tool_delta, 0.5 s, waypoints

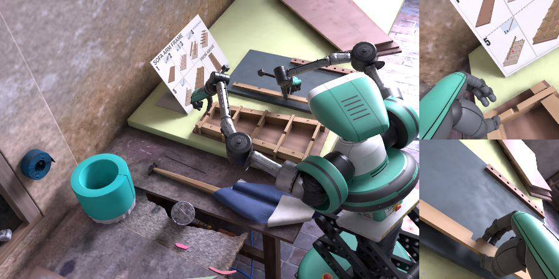R 195 1360 1570, 0 100 0, 50 0 87, 19, tips 15 30 124, 24 65 126, 7 64 125, -10 40 61, -21 40 55. L -182 1296 1466, 1 100 1, 91 0 -41, 24, tips 15 -28 125, 24 -66 125, 6 -66 125, -10 -40 66, -21 -39 60. Base. Camera 1445, -9 71 70, 99 12 0

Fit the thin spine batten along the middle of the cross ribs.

R500501452500500500485t502515496i499493498m500493497r500501496l500502496 L500500500500500500501t499501500i500501500m500500500r500500500l500500500 B500500500
